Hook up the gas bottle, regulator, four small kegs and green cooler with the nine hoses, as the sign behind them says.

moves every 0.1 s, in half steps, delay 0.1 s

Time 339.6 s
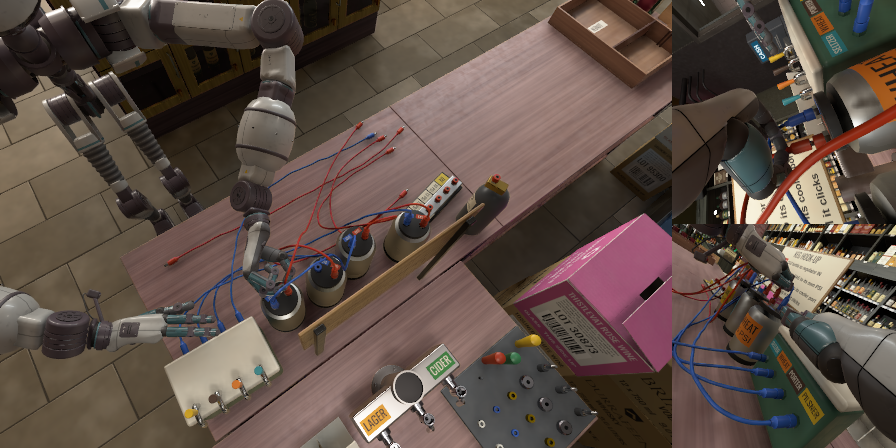C566 R412760281547588500588453504035t573628592i538678619m506690626e255708302 L481729306580512441557514581000t525452633i528436635m509444578e469677464

L500480500
L500480500
L499486502
hold
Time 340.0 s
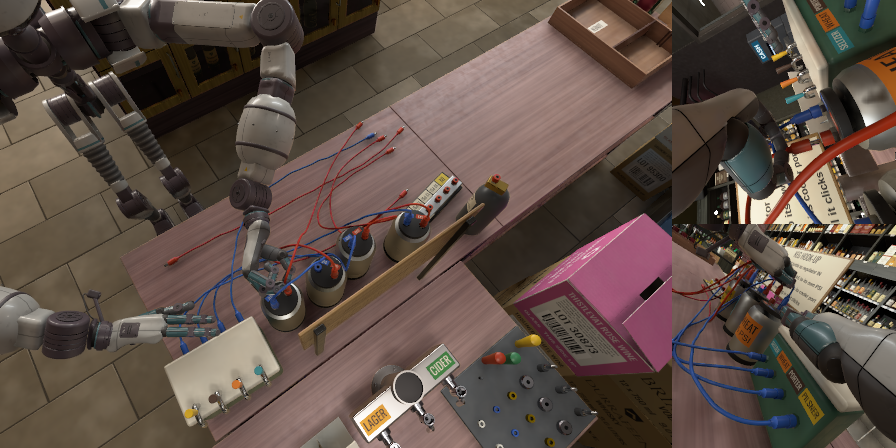C566 R412760281547588500588453504035t573628592i538678619m506690626e255708302 L481726306580512441558514581000t525452633i528436635m509444578e469676464

hold
hold
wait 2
L497500503
L496500509
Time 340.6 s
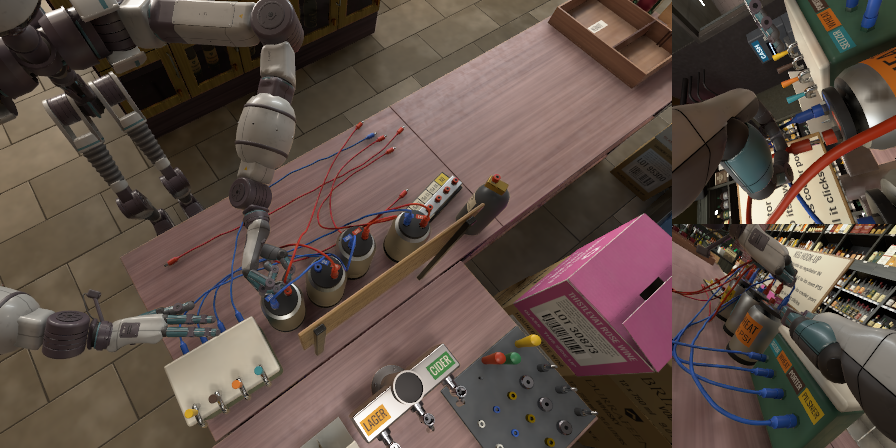C566 R412760281547588500588453504035t573628592i538678619m506690626e255708302 L481726306580512441558514581000t525452633i528436635m509444578e469676465

L495502511
L497504510
L498506506
L499508502
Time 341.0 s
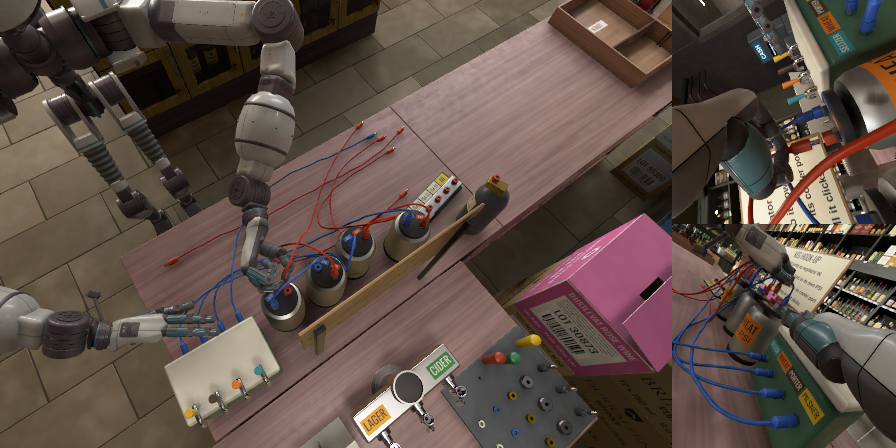C566 R412760281547588500588453504035t573628592i538678619m506690626e255708302 L480726308580512441558514581000t525452633i528436635m509444578e470676466

L500508500
L500510500
L500510500
L500514500e500500500
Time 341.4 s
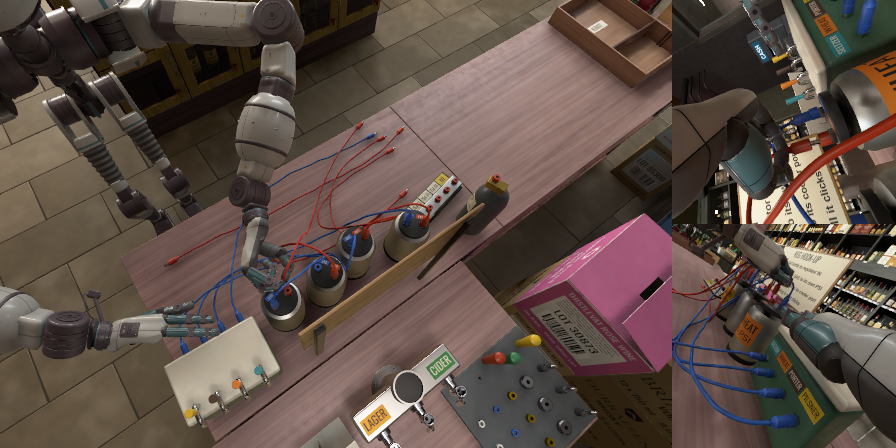C566 R412760281547588500588453504035t573628592i538678619m506690626e255708302 L480727308580512441557514581000t525452633i528436635m509444578e470677466

L500516500e501504498
L502500499
L502500499
hold
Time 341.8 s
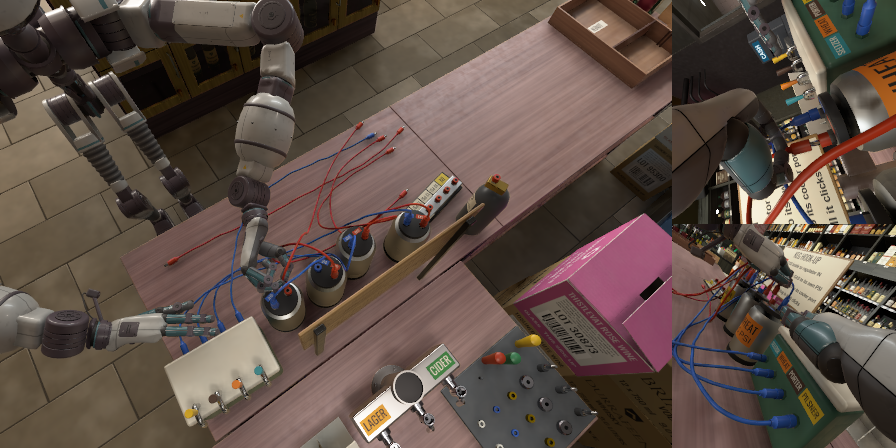C566 R412760281547588500588453504035t573628592i538678619m506690626e255708302 L480727308580512441557514581000t525452633i528436635m509444578e470677466

hold
hold
hold
L502498501
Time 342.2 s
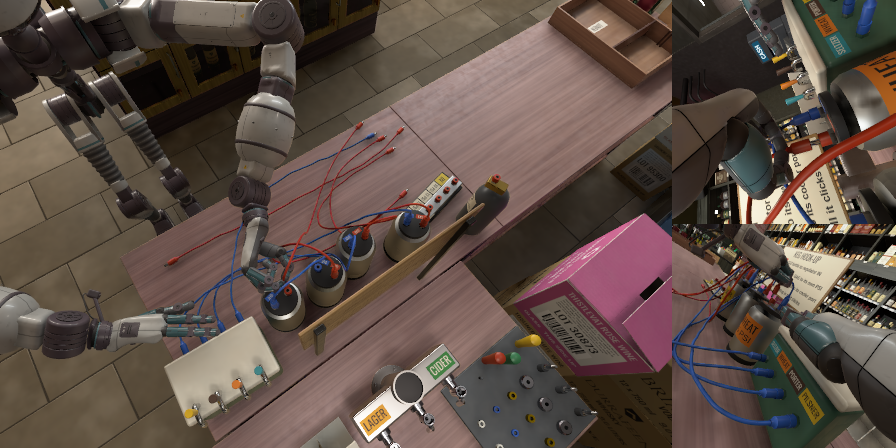C566 R412760281547588500588453504035t573628592i538678619m506690626e255708302 L480727308580512441558514581000t525452633i528436635m509444578e470677466

L502494501
L500490500
L498490499
hold
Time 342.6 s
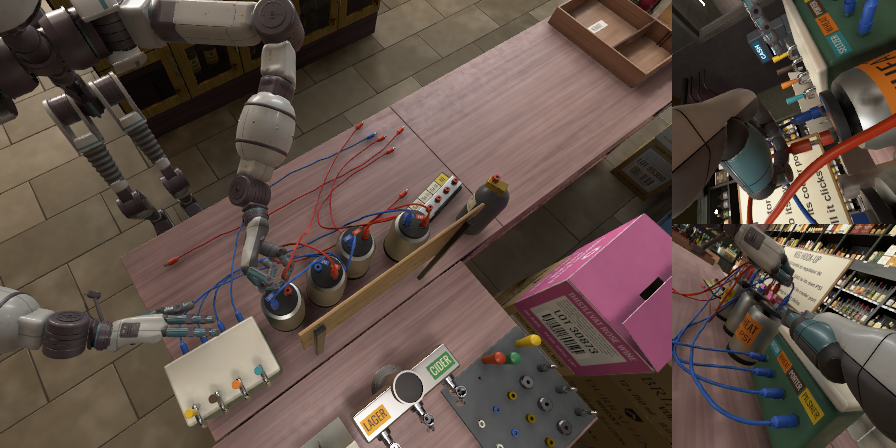C566 R412760281547588500588453504035t573628592i538678619m506690626e255708302 L480726308580512441557514581000t525452633i528436635m509444578e470676466

L500498500
hold
hold
L499500502
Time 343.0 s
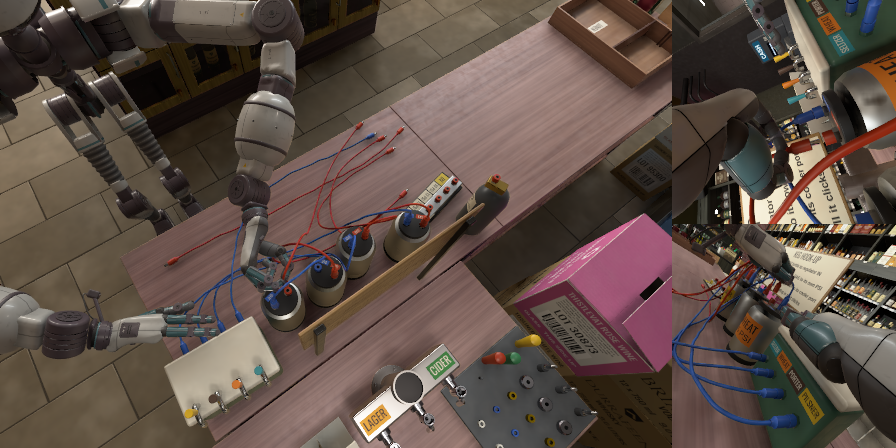C566 R412760281547588500588453504035t573628592i538678619m506690626e255708302 L480726308580512441558514581000t525452633i528436635m509444578e470676467

L498500506
L498502506
L498506506
L499508504
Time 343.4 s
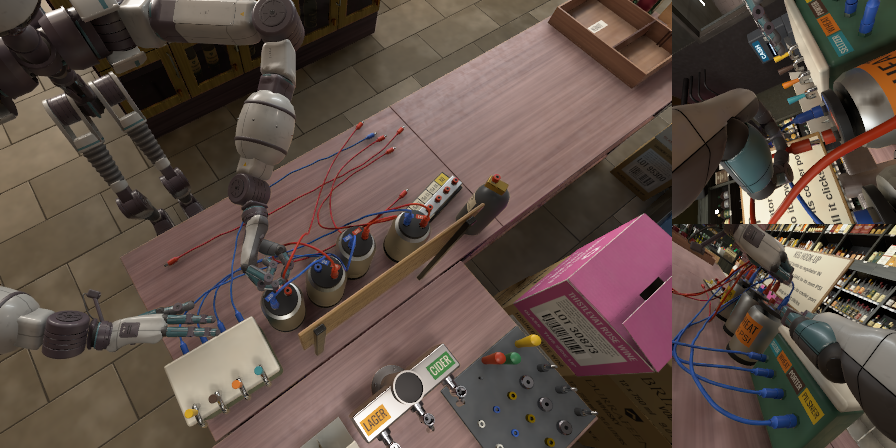C566 R412760281547588500588453504035t573628592i538678619m506690626e255708302 L480726309580512441557514581000t525452633i528436635m509444578e470677468

L499508502
L500508500t502483491i503517489
L499512498t501487493i502513492m500500499
L499512498t501491495i502510494
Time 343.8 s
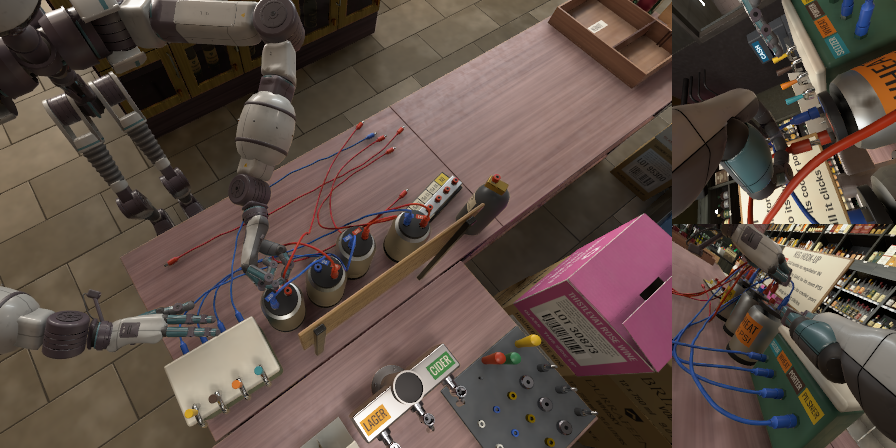C566 R412760281547588500588453504035t573628592i538678619m506690626e255708302 L480728310580512441557514581000t525452633i529436636m509444578e470678467

L498512499t500492496i501509495
L500510500m500500501
hold
hold
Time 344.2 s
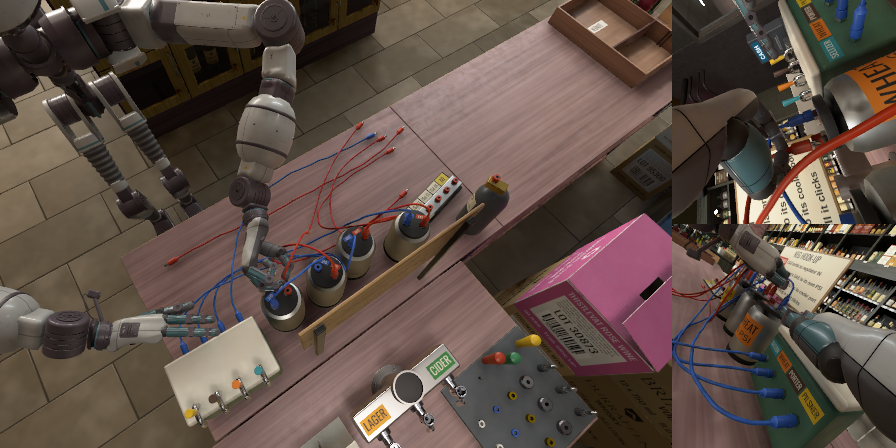C566 R412760281547588500588453504035t573628592i538678619m506690626e255708302 L480730309580512441557514581000t524452633i528435636m509444578e470679467

hold
hold
hold
L500496500
L500490500
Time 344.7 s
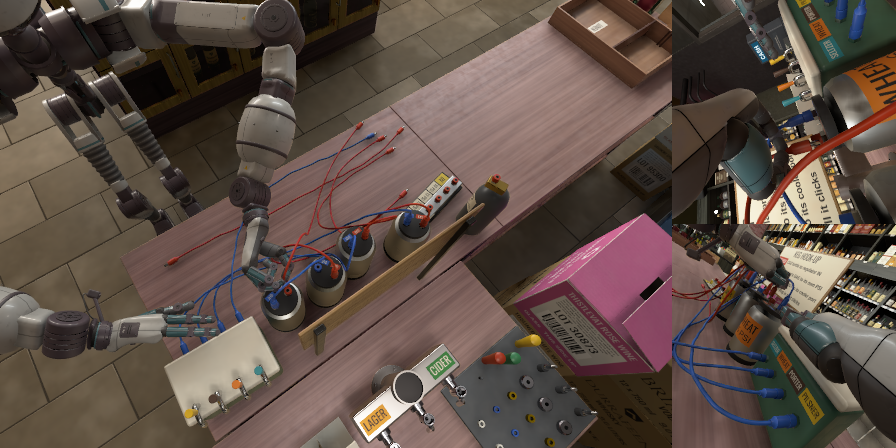C566 R412760281547588500588453504035t573628592i538678619m506690626e255708302 L480730309580512441557514581000t524452633i528435636m509444578e470679467

L500482500
L500478500e498484506
L500480500e498482501
L500486500
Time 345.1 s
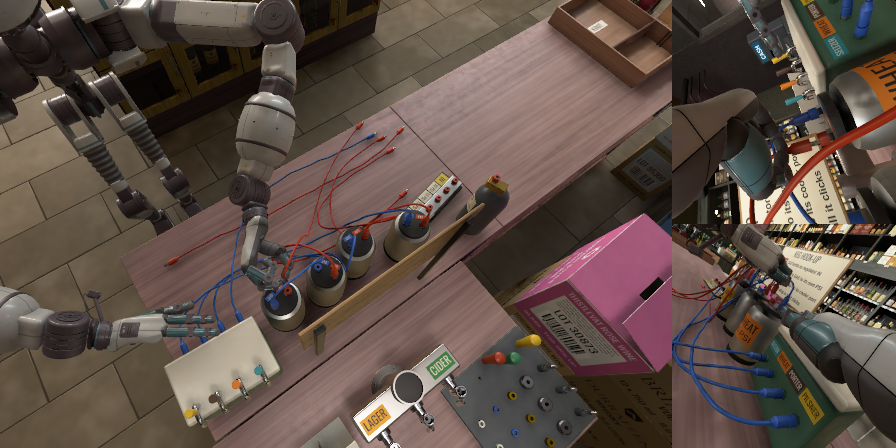C566 R412760281547588500588453504035t573628592i538678619m506690626e255708302 L480727309580512441558514581000t524452633i528435636m509444578e470678468

hold
hold
L500500500
hold
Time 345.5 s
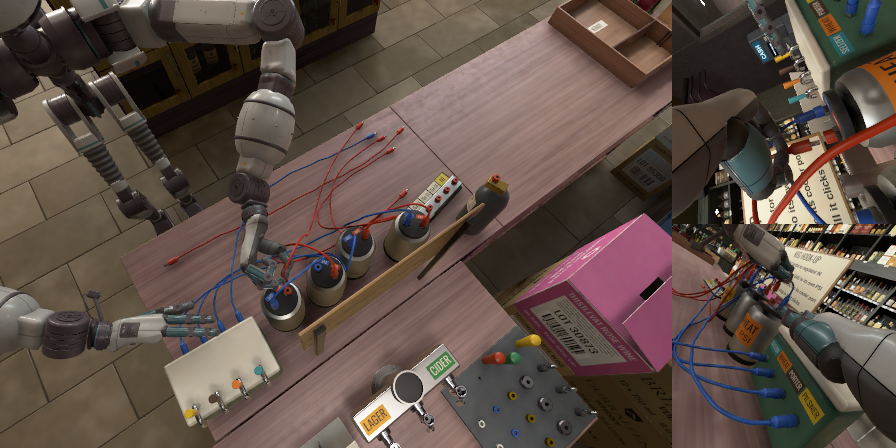C566 R412760281547588500588453504035t573628592i538678619m506690626e255708302 L480725309580512441557514581000t524452633i528435636m509444578e470676468

hold
L501500496
L504502493
L504502491
L505502489
L505502489499500502500
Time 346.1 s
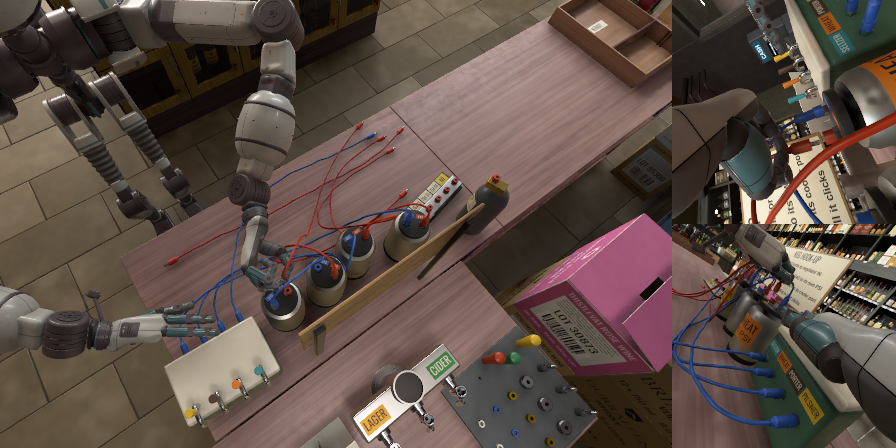C566 R412760281547588500588453504035t573628592i538678619m506690626e255708302 L480726308580512441558514581000t524452633i528435636m509444578e470676467

L504504493
L502506494
L501508496
L501510498
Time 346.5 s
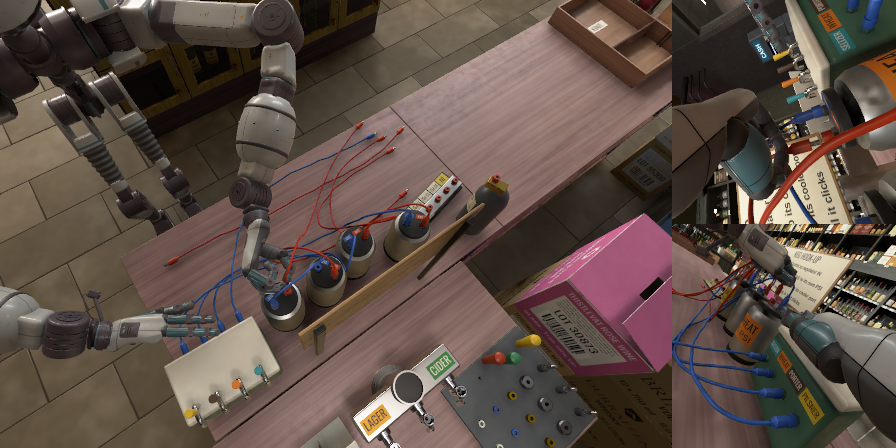C566 R412760281547588500588453504035t573628592i538678619m506690626e255708302 L481726306580513441557515581000t524452633i528435636m509444578e470678465

L500510500
L502510501
L502512501
L500514500t501490495i502510493e500506494
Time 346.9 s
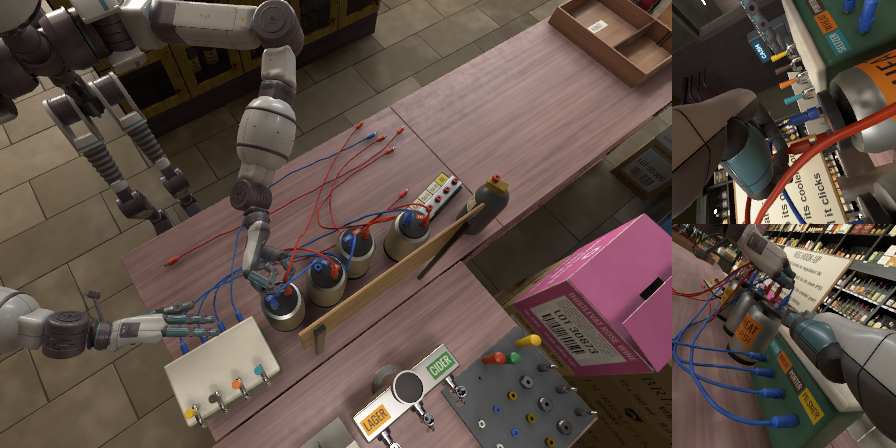C566 R412760281547588500588453504035t573628592i538678619m506690626e255708302 L481728306580513441557515581000t524452633i528435636m509444578e470679465

L500516500t502488494i503512492e500504494
Lt502486493i503514491e500500500
Lt502485492i503516490
L502502499t503483490i504517488
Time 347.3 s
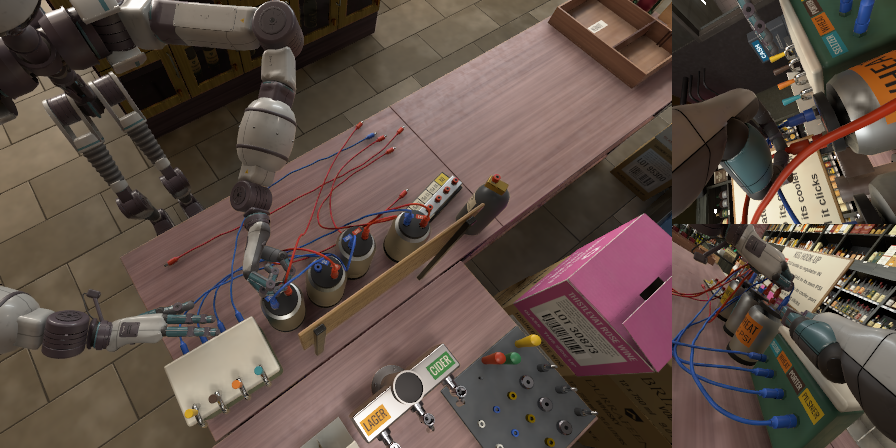C566 R412760281547588500588453504035t573628592i538678619m506690626e255708302 L481729306580513441557515581000t524452633i528435636m509444578e470679464

Lt503482490i504518488
hold
hold
hold
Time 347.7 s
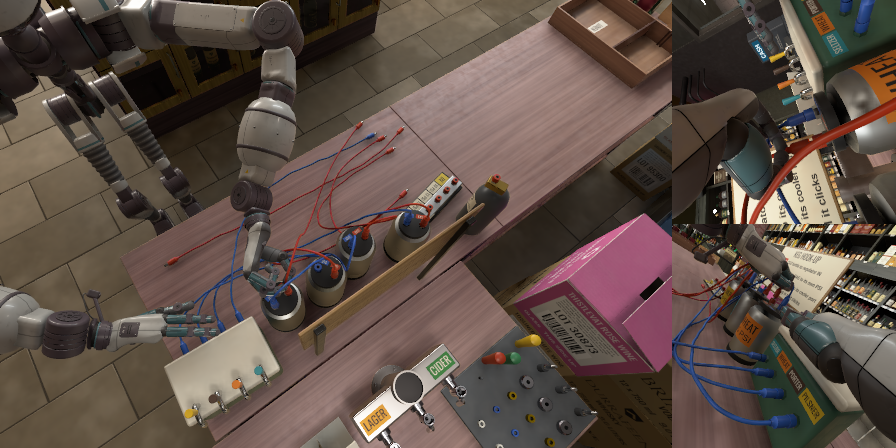C566 R412760281547588500588453504035t573628592i538678619m506690626e255708302 L481729306580513441557515581000t524452633i528435636m509444578e470679464

hold
L500510500i504518487
L500516500
L500524500
L502534501
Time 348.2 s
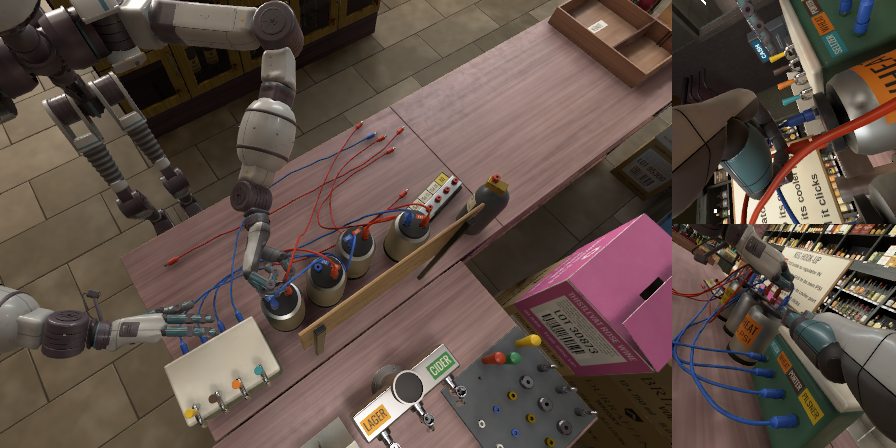C566 R412759281547588499588453504035t573628592i538678619m506690626e255708302 L481730306580512441557515581000t524452633i528435636m509444578e470680464

L502540499
L502548499
L500544500t503482489i504519487
hold
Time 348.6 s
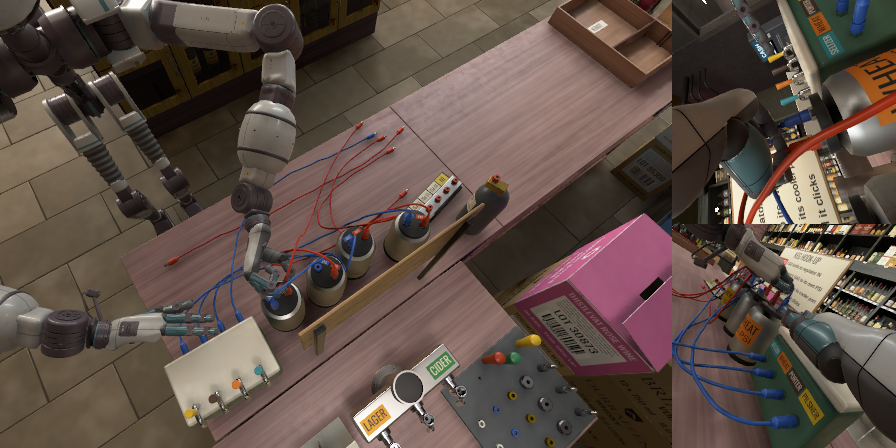C566 R412759281547588499588453504035t573628592i538678619m506690626e255708302 L481731306580512441557515581000t523451633i528435636m509444578e470682464

L500538500
R505506495 L500530500
L500520500
L500510500e500498500
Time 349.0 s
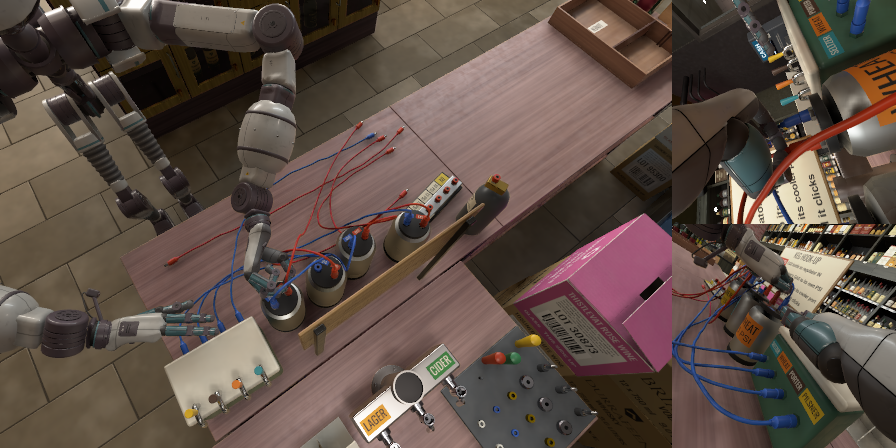C566 R412759281547588499588453504035t573628592i538678619m506690626e255708302 L481731306580513441557515581000t523451633i528435636m509444578e470682464

L500510500e500498500
hold
hold
hold
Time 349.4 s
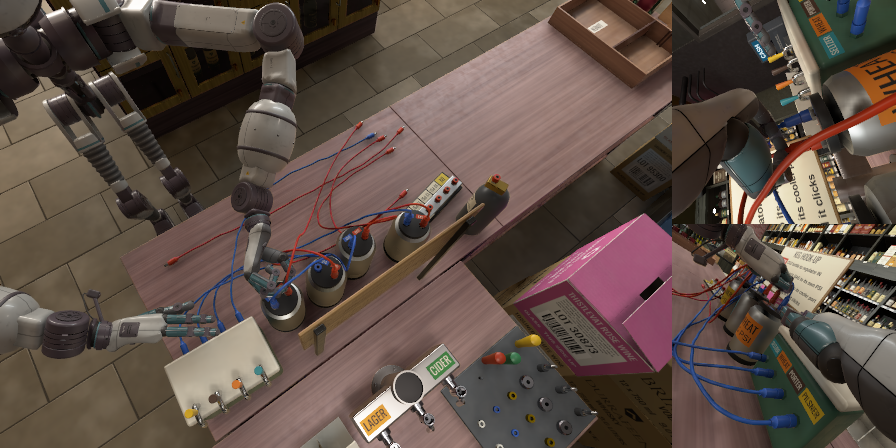C566 R412760281547588500588453504035t573628592i538678619m506690626e255708302 L481731306580513441557515581000t524451633i528435636m509444578e470681464

L498508501
L497506503t502489493i502511491m500501503
L495506505t501502499i500497497m500501507
L490506508t500511500i497487499m500502510
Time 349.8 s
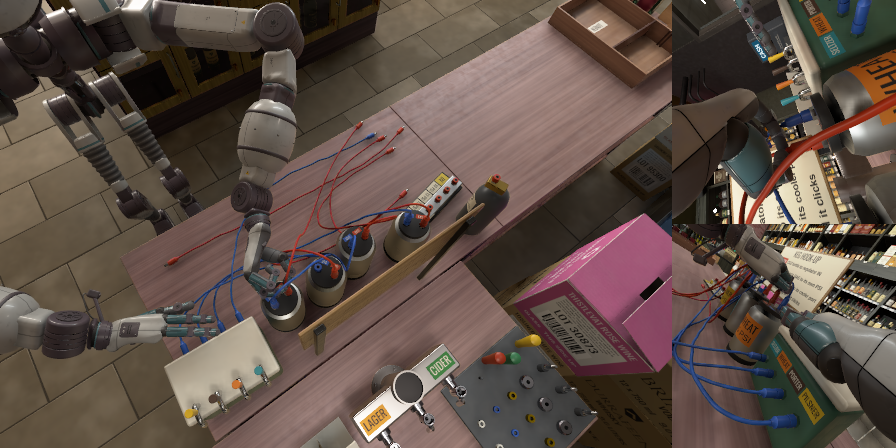C566 R412760281547588500588453504035t573628592i538678619m506690626e255708302 L481731306580513441557515581000t525452633i531433635m509445582e470681464

L480504513t500512501i495486500m500500508
L470494521t500511501i497489501m499500507e501488513
L457486530t500504500i499496500e503482521
L447478538m500500503e499476527
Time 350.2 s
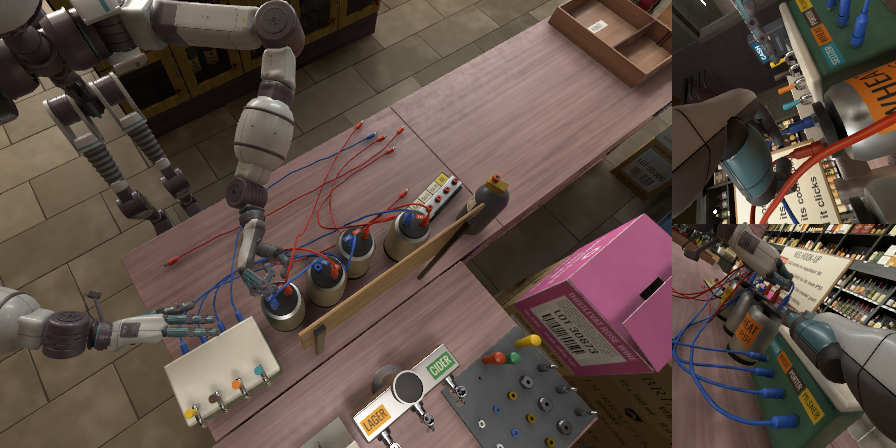C566 R412760281547588500588453504035t573628592i538678619m506690626e255708302 L476730310580513441557515581011t524464634i526420635m508445591e470680466

L439472544t500499500i500501500e500476531
L439470544e500478531
L449476538e498480522
L460480527e499482518
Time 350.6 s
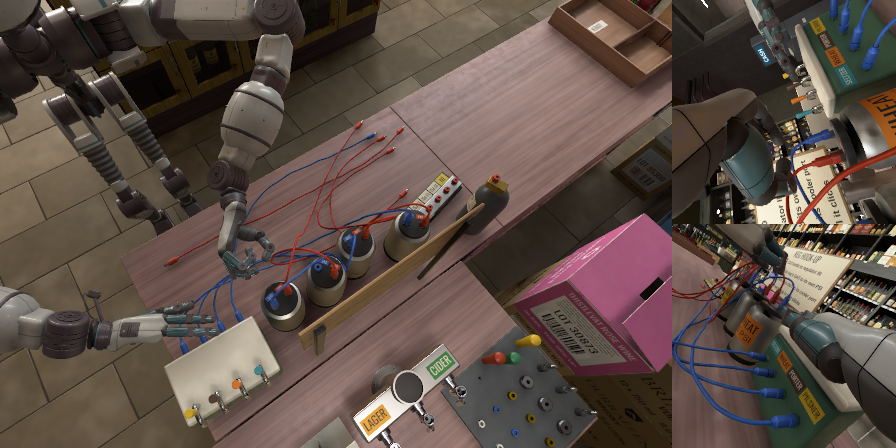C566 R412760281547588500588453504035t573628592i538678619m506690626e255708302 L464725319580513441558515580010t524464633i526420635m509445593e470675472

L478490515e499490510
Le499498502
hold
hold
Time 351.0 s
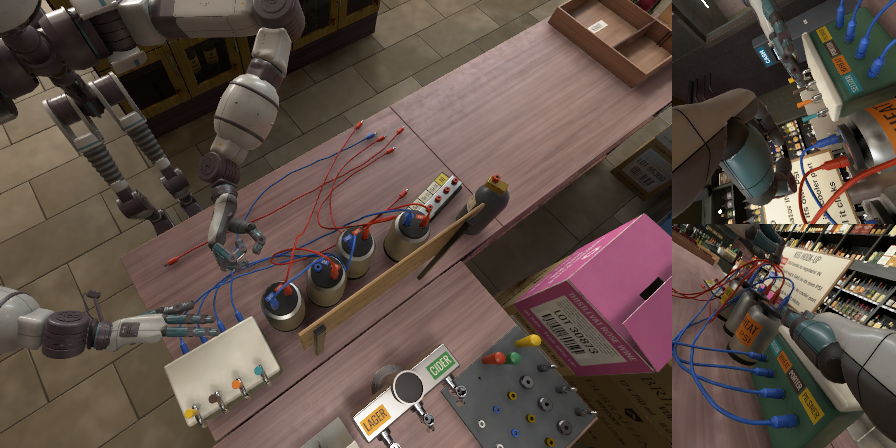C566 R412760281547588500588453504035t573628592i538678619m506690626e255708302 L460723321580513441557514581010t524464633i526420635m509445593e470673474

hold
hold
R497494503 L494496509501500502500
R494486507501502502500 L487492519503500505500
R490470514501506504500 L474484535504498509500e497478526
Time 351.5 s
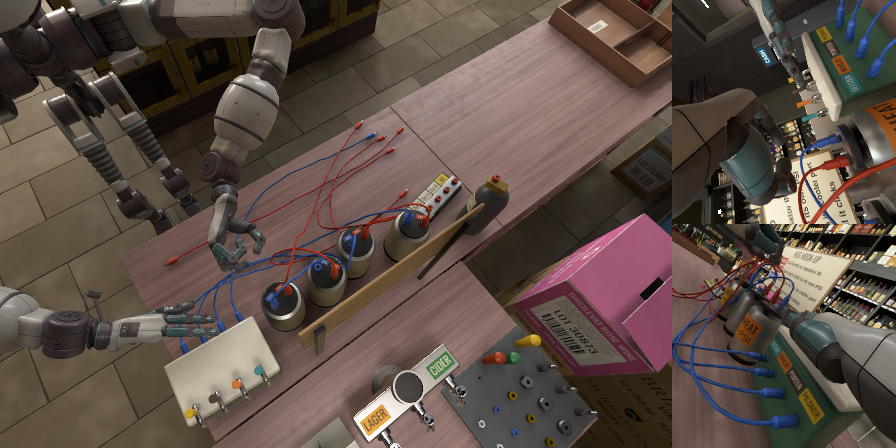C566 R412760281547588500588453504035t573628592i538678619m506690626e255707302 L460723322580513441557514581010t524464633i526420635m509445593e470673475

R486456521501506504500 L465476547507496514500e497484534
R481446526502508507500 L463472556509494521500e500490554
R478442527502510509500 L472474561510494525500
R476440529504512509500e487388509 L491478558513492528500e495486559
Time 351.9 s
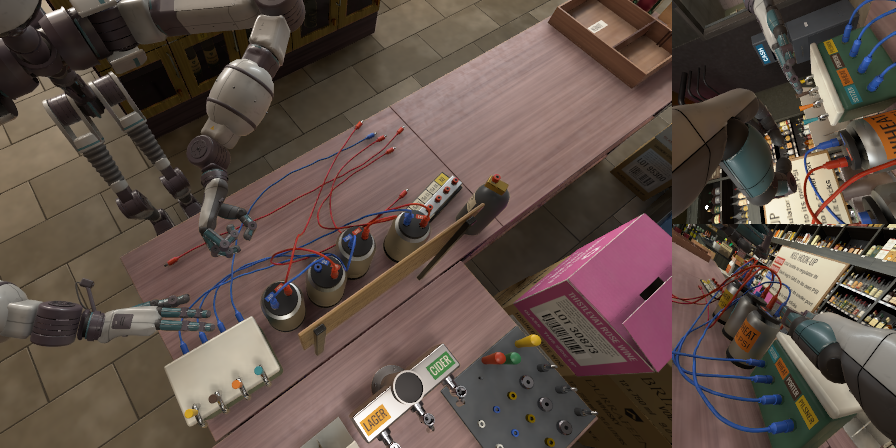C566 R409752285544590499590456499035t573628592i538678619m506690626e252694302 L454719331579524444554516583010t524464633i526420635m509445593e470670483

R472446530503514511500e486396513 L510484550515492531500e495492559
R465452530504518516500e481414516 L526490544516492535500e494496556
R461458529506520518500e478440515 L535496540516492535500e494502554
R460456527506522518500e474454514 L540492537516490535500e494502548
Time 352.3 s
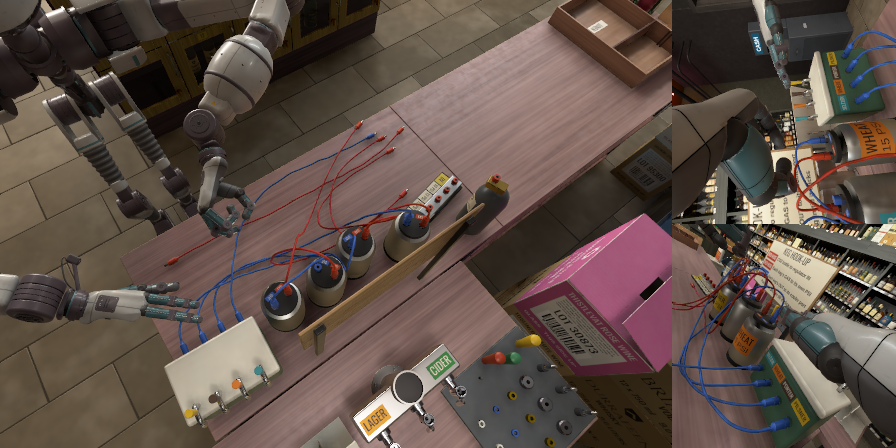C566 R403740291537593496592463489035t573628592i538678619m506690626e249673304 L454716343574546451546518587010t524464633i526420635m509445593e469669495

R457460528506524518500e476462512 L540494537518490536500e494504546
R457460528506524518500e478462513 L539494539517492538500e493504542
R457460528508524519500e484460514 L541496540517492538500e496512538
R459458529508524519500e486456515 L541496540518490536500
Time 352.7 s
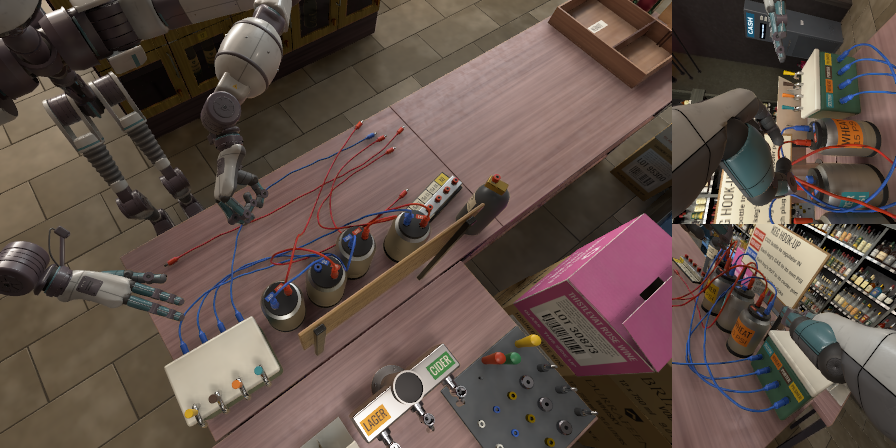C566 R393730297523597495592476469035t573628592i538678619m506690626e242663308 L463716352560571464534518592010t524464633i526420635m509445593e468670507

R459462529505524520500 L541500540518490536500e496508524
R457460528505522520500 L542496538515490537500e498516524
R457462528506522518500e493474511 L541500540517490538500
R462464525506520518500e495488505 L541498540518492536500
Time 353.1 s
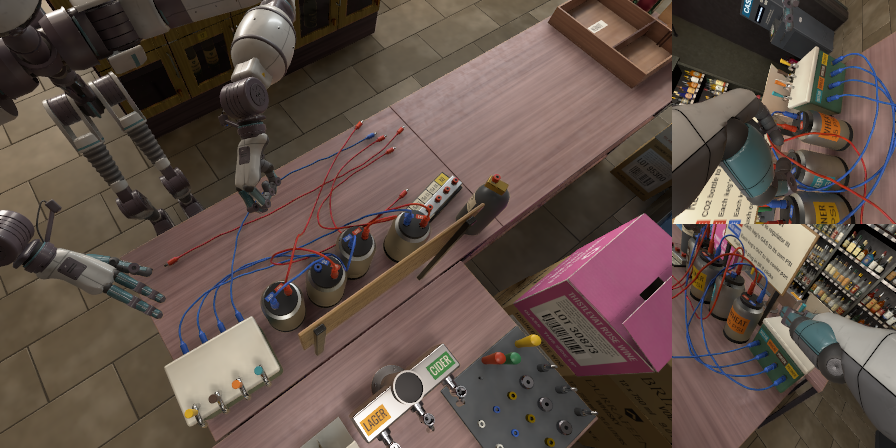C566 R383722304510599497588489453035t573628592i538678619m506690626e240655311 L471716361542588477524514596010t524464633i526420635m509445593e467673512

R468472521506518516500e501492502 L542498538518492536500
R478480515503512511500 L542500538518490536500
R487486509502508507500 L542498538516490535500
R495494505 L538500535514492533500
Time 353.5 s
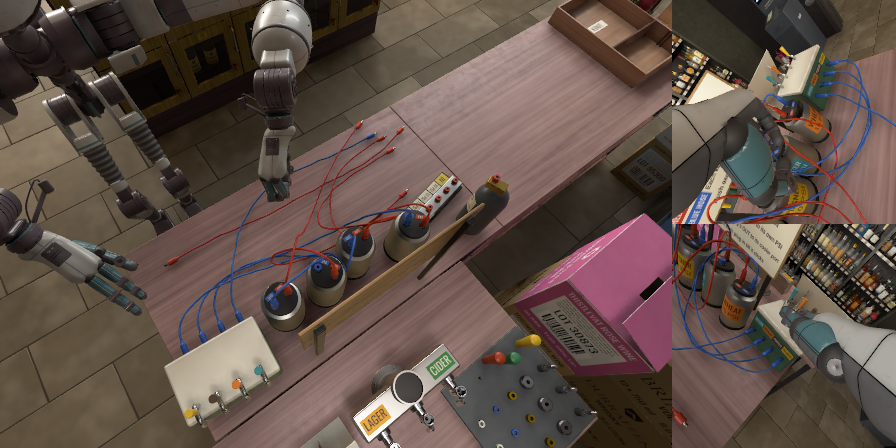C566 R377717308502600499582498443035t573628592i538678619m506690626e239654311 L478716369522597489516508598010t524464633i526420635m509445593e467673513

L533500531513494528500
L524502521510496519500
R500500500 L513500512507496512500
L505500505
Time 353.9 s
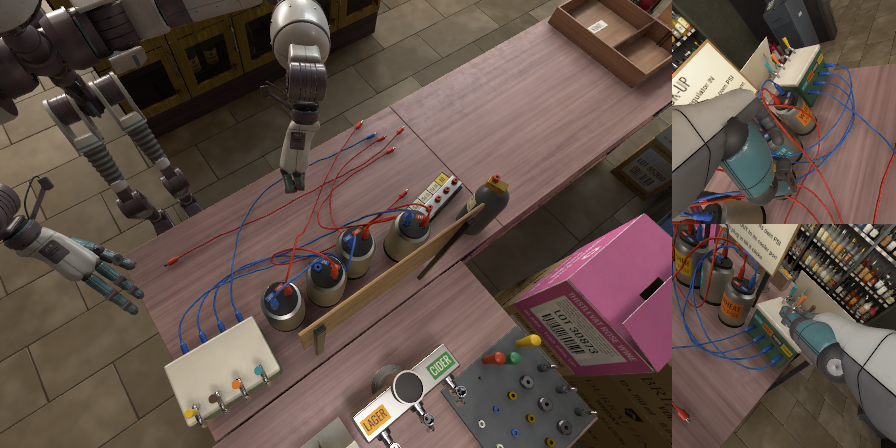C566 R377716308501600500581499442035t573628592i538678619m506690626e240653311 L484716376502600498510502599010t524464633i526420635m509445593e467674512

hold
hold
hold
Ri500499500
Rt512491505i497494507m500493507
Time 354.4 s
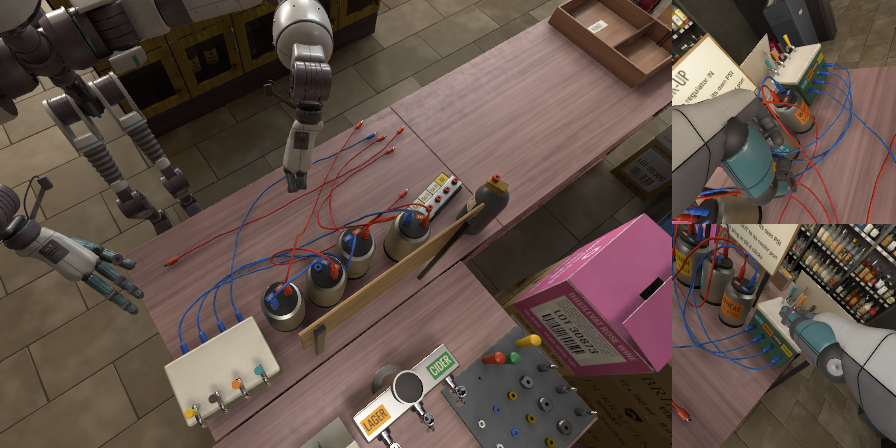C566 R376716308501600500581499442035t573628592i537677620m506690626e240653311 L485716376500600500510500600010t524464633i526420635m509445593e467674512

Rt527461525i491483517m499446529
Rt517425546i487465527m500389512
Rt475399555i489463524m502384463
Rt426400536i493474514m503429439
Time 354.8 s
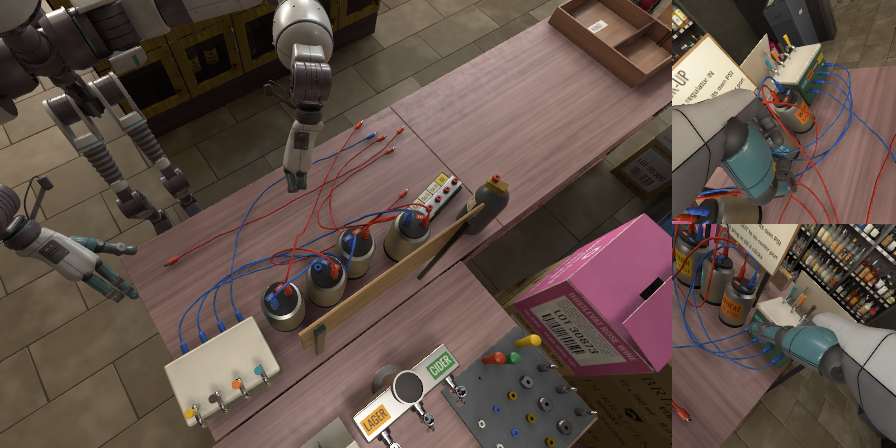C566 R376716308500600500581500442035t591554639i524644647m506576637e240653311 L485716376500600500510500600010t524464633i526420635m509445593e467674512

Rt438436514i497485506
Rt461467498
Rt486487496i500497501m500499496
Rt493494498
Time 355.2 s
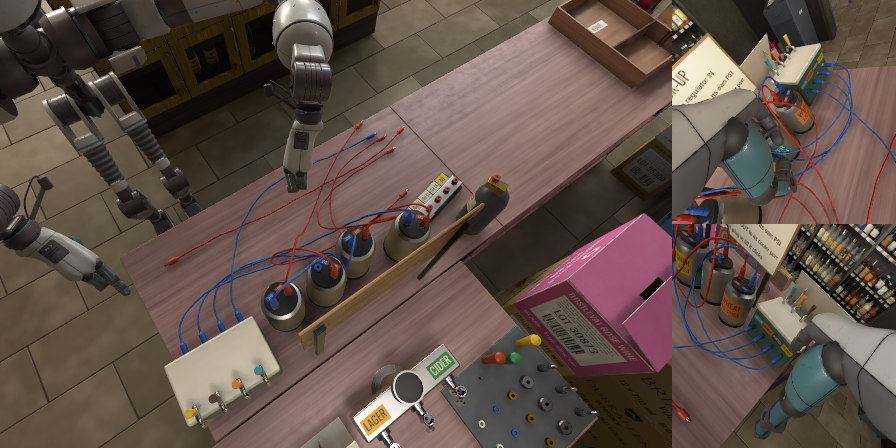C566 R376716308501600500581499442081t526490653i521630653m508554594e240653311 L485716376500600500510500600010t524464633i526420635m509445593e467674512

R500500500499500502500m500500499
hold
L502500501 B500501500
B500502500
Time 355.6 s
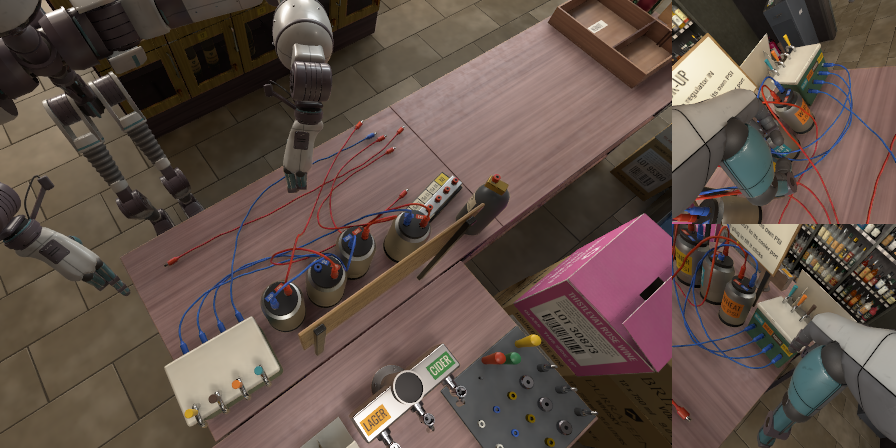C566 R376716308500600500581500442085t522486652i521629653m508554593e240653311 L485716376500600500510500600010t524464633i526420635m509445593e467674512

B500504500
B500507500
B499509500
B499511500
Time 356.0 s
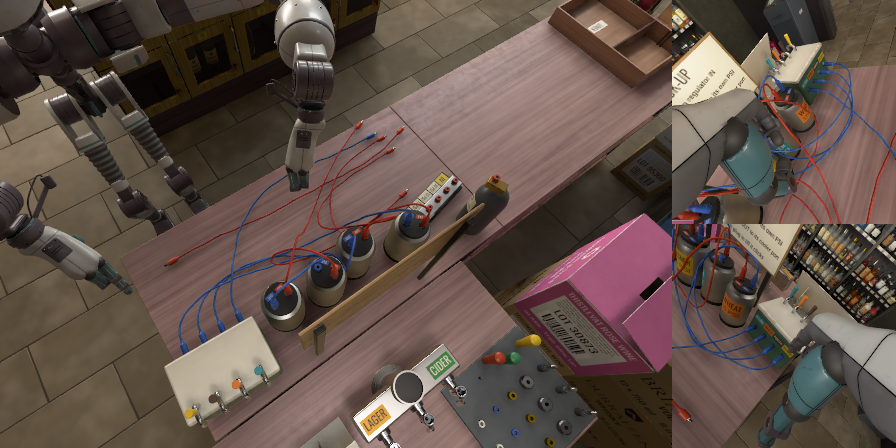C566 R378716309500600500581500442085t522486652i521629653m508554593e241653312 L486716377500600500510500600010t524464633i526420635m509445593e468674513

B499513500
B500515500
B500517500
B499519500
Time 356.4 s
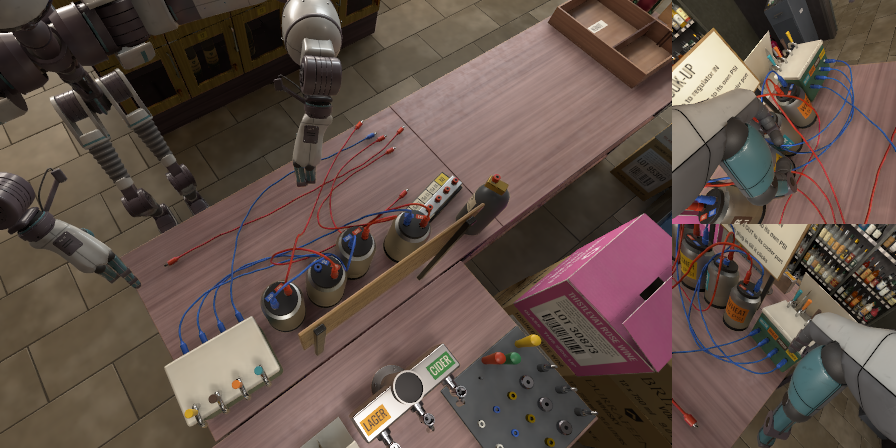C566 R383716314500600500581500442085t522486652i521629653m508554593e247653317 L492716381500600500510500600010t524464633i526420635m509445593e474674518

B499521500
B499523500
L499500502 B499525500
B499526499
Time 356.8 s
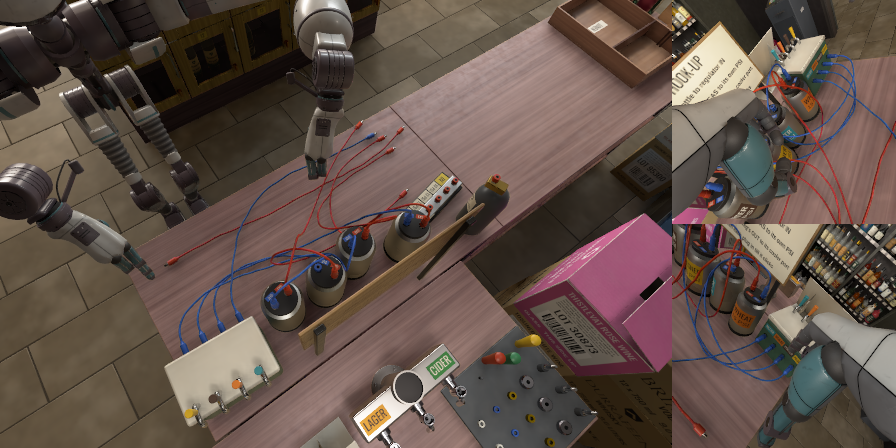C566 R390716320500600500581500442085t522486652i521629653m508554593e254653323 L499716388500600500510500600010t524464633i526420635m509445593e481674524

B499528499
B499529500
B499531500
B499532500
